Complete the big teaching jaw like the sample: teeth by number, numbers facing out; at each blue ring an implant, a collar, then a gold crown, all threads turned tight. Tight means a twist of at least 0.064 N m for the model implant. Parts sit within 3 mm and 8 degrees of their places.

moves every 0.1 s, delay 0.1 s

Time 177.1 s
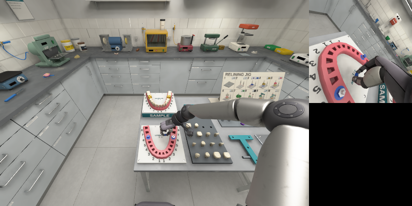C542 R515630328499600505400500499002t513529604i513550606m506537558r492534551e574541283

R506496493533490503500
R506496494532490503500
R507496494532491504500t501506499r500501499
R507497494532491505500
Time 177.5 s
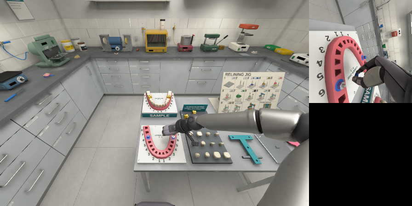C542 R518628328494591541401499487002t513529604i513550606m506537558r492534551e585542275

R506497495530491506500
R504498496522494504500
hold
hold
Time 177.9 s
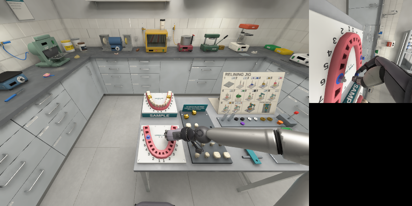C541 R519627327484572567403500477002t513529605i513550606m506537558r492535551e596553266

hold
hold
hold
hold
R508500498
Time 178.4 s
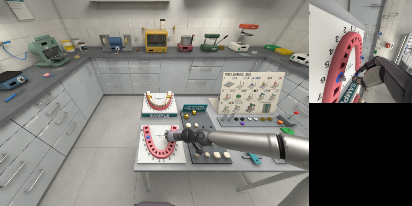C542 R520627327483569570403500477002t513529605i513550606m506537558r492535551e598554265

R516500497
R520503496
R518505496
R512505498
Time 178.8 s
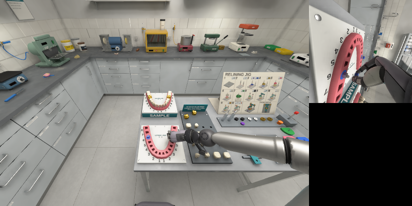C542 R524627326483569570403500477002t513529605i513550606m506537558r492535551e601556261

hold
hold
hold
hold
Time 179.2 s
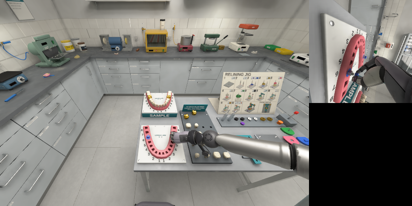C542 R527628326483569570403500477002t513529605i513550606m506537558r492535551e602559258

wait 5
R498499500
hold
hold
hold
hold
R499502499
R499505499
R499507500
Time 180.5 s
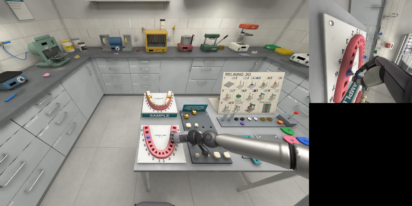C542 R527628326483569570403500477002t513529605i513550606m506537558r492535551e602559259

R499508500
hold
hold
hold
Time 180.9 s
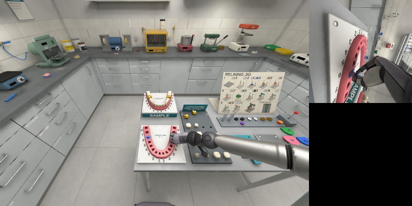C542 R527631326483569570403500477002t513528605i513550606m506537558r492535551e602560259

hold
Rt501503499i500497499
R498499500t500501500i500501500
Rt500499500i500502500
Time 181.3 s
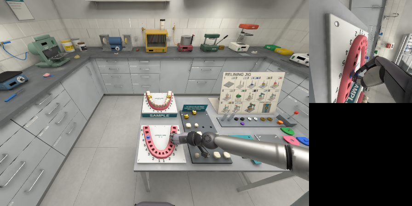C541 R527631326483569570403500477003t513528605i513550606m506537558r492535551e602560259

Rt500497500i500503500
R499499500t500496500i500504500
R499497500499501500500t500492500i500508500m500500501r500500501
R500488504493512500500t500485500i500515500m500500502r500499503
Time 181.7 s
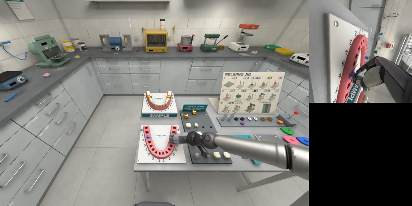C542 R526631326483569570403500477007t513525605i513553605m506537558r492535551e602560259

R503478511487525499500t499482499i499518500r500499504
R513477526480538499500m500500504
R524482541476547501500r500500502
R532489551475551505500t500497500
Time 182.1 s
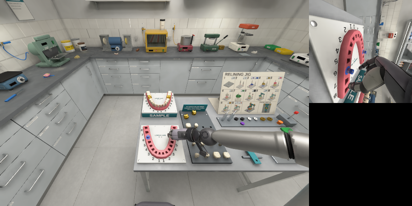C541 R528626329498578563400499498032t513509605i513570606m506537560r492534554e594545264

R535494556475552508500r500500501
R536496558477552512500
R536497558479551515500
R535497556483550518500
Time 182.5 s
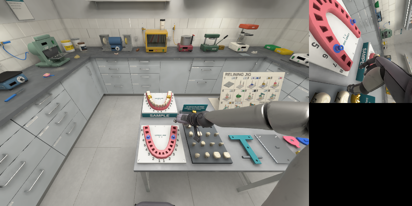C542 R541625345520593531416500554037t512506605i512573606m506537562r492534555e576531274

R534498552486548519500
R528501542490541518500
R521504531493533515500
R512504518496521510500
